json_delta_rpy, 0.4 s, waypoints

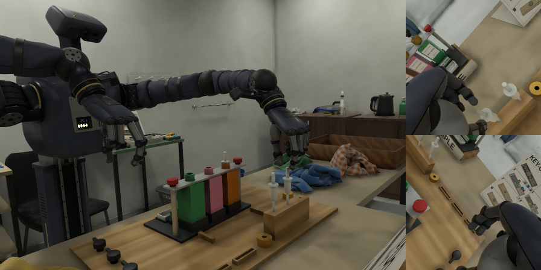R 506 -174 1027, 0 0 -100, 98 19 0, 55, tips 15 12 124, 24 82 125, 6 82 125, -10 40 66, -21 39 60. L 740 123 975, -1 0 -100, -90 43 1, 13, tips 15 -27 124, 16 -66 125, 6 -43 74, -10 -40 66, -21 -39 59. Base. Camera 1003 -551 1153, -60 79 -14, 80 60 -5

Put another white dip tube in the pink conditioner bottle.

{"right": {"position": {"x": -0.5, "y": 0.3, "z": 0.4}}, "left": {"position": {"x": 2.8, "y": -0.4, "z": -16.0}, "rotation": {"roll": 0.1, "pitch": -0.5, "yaw": 0.0}, "thumb": {"thumb_x": 0.1, "thumb_y": 0.0, "thumb_z": 0.0}, "index": {"index_x": 0.1, "index_y": 0.4, "index_z": 0.3}, "middle": {"middle_x": -0.1, "middle_y": -0.7, "middle_z": -0.5}, "ring": {"ring_x": 0.0, "ring_y": -0.1, "ring_z": -0.4}, "little": {"little_x": 0.2, "little_y": 0.0, "little_z": -0.3}}}
